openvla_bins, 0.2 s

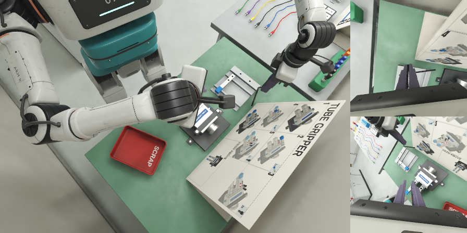R 76 -65 550, 31 -15 94, -20 96 21, 18. L 344 -110 715, -4 37 93, -44 83 -35, 4. Base. Camera 703, 3 -34 -94

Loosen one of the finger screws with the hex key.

129 130 128 110 138 81 35 92 137 125 109 93 102 0 128 128 128
